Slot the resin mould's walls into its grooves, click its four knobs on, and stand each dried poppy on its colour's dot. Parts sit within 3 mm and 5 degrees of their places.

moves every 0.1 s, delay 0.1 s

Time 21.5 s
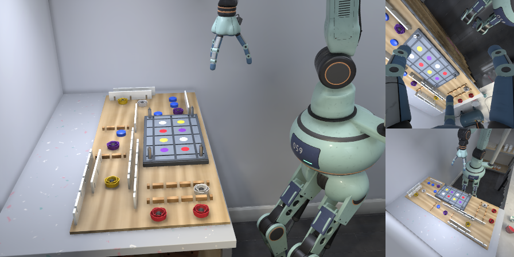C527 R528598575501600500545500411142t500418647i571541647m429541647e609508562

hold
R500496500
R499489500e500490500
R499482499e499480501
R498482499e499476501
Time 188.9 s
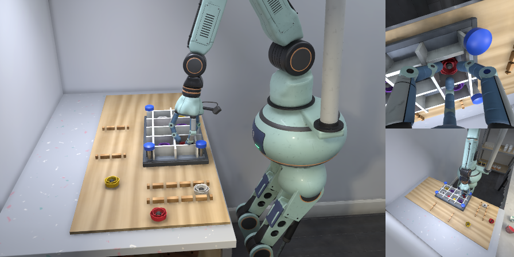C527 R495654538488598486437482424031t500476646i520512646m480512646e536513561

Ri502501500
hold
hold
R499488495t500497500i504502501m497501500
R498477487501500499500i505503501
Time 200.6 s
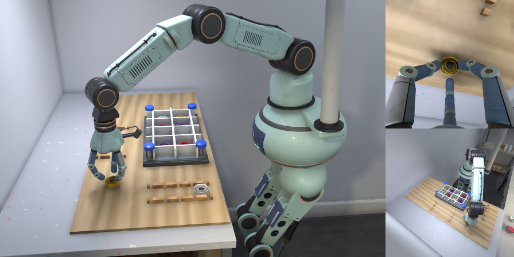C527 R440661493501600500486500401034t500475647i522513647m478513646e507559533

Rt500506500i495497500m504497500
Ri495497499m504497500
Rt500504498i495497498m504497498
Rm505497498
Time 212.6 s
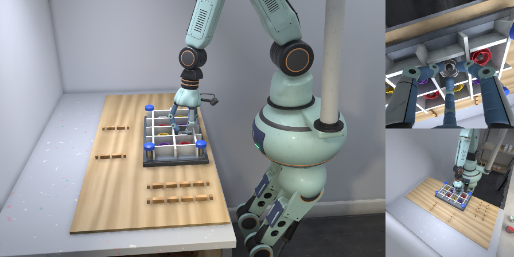C527 R493654555489598485438482424027t500480646i519511646m480512646e535513569

hold
Rt500502500i497499499m503498499
Rt500498500i500500499m500499500
Rt500496500i502501500m499501500
Rt500496500i503501500m498501500
hold
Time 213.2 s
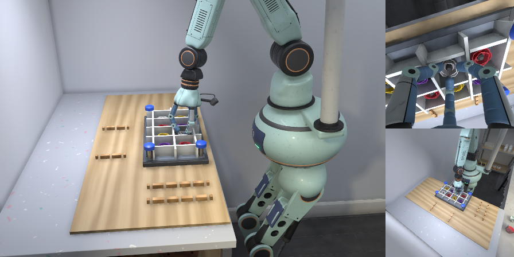C527 R493654555489598485437482424030t500477646i520511646m480512646e535513569

hold
Ri501501501
Ri501501501
Ri502501501
hold
R500498500t500492500i508505500m495503500
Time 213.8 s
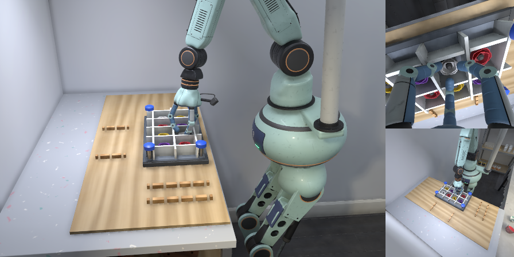C527 R493654555489598485437482424032t500476646i521512646m478512646e535513569

R500486500t500483500i516510500m489507500
R501472500t500482500i517510500
R506459500501500499500t500489500i509506500
R514454500503500497500t500499500i501500500
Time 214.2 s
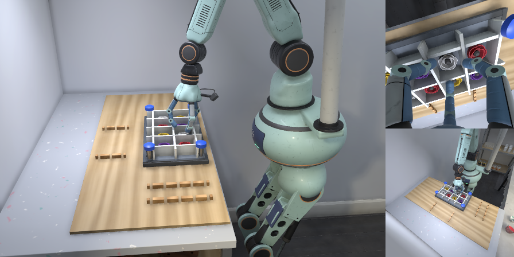C527 R494646555489598485437482424062t500459646i535520647m469518646e546507571

R523457501507500494500t500504500i497498500
R530466502509501492500
R527477503508501493500
R520486502506500495500
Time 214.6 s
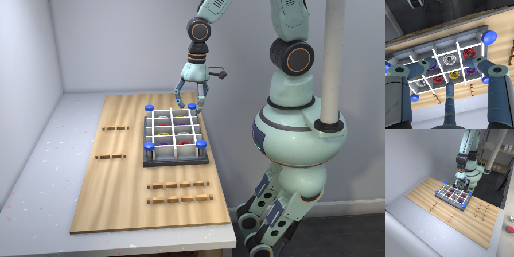C527 R504629556497600496436495423061t500461646i534519647m467519646e565501572

R510493501504500497500
R503498500501500498500
hold
hold
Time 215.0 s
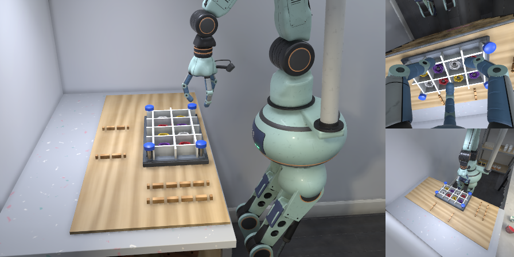C527 R509626557501600500436500423060t500462646i533519647m467519646e567501573

hold
hold
hold
hold
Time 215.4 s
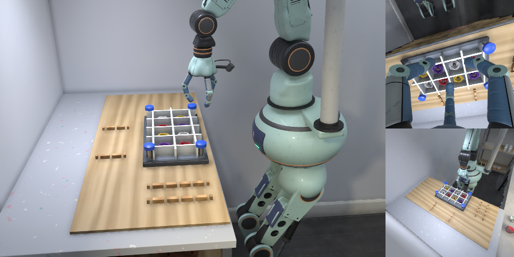C527 R508626557501600500436500423060t500462646i533519647m467519646e567501573

hold
hold
hold
hold
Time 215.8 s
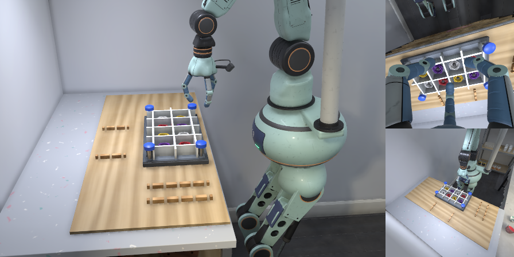C527 R508626557501600500436500423060t500462646i533519647m467519646e567501573

done
